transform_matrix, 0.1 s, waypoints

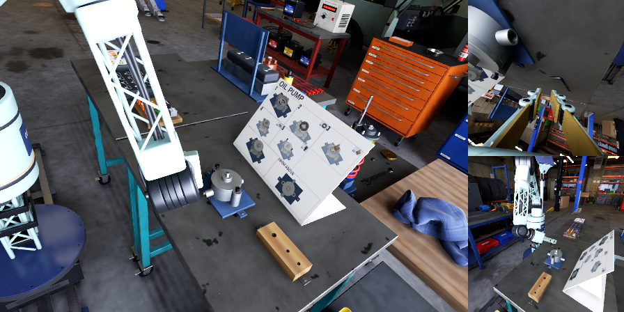R 515 -465 68, 42 76 -49, -91 38 -18, 27. Base. Camera 197 -1081 631, 53 60 -61, 81 -56 16
matrix: -0.045 -0.909 0.415 0.515 -0.526 0.375 0.763 -0.465 -0.850 -0.184 -0.495 0.068; gripper: 0.027
base: 0.000 0.000 0.000

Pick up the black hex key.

matrix: 0.009 -0.975 0.222 0.504 -0.606 0.171 0.777 -0.453 -0.795 -0.142 -0.589 0.065
